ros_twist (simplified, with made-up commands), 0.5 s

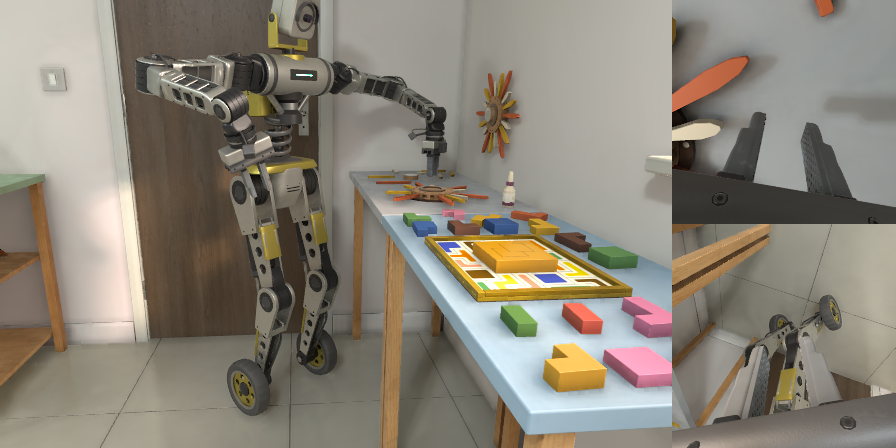R 382 -411 941, -8 39 -92, -30 -89 -35, 28. L 344 432 881, 0 0 -100, -13 99 0, 32. Base. Camera 1255 -1100 1145, -65 71 -26, 74 67 0

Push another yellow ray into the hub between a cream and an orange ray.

right_twist: {linear: {x: 0.000, y: 0.000, z: 0.000}, angular: {x: 0.00, y: 0.00, z: 0.00}}
right_gripper: {position: 0.028}
left_twist: {linear: {x: -0.049, y: 0.194, z: 0.000}, angular: {x: -0.01, y: 0.00, z: -0.72}}
left_gripper: {position: 0.032}
cmd_vel: {linear: {x: 0.000, y: 0.000}, angular: {z: 0.000}}
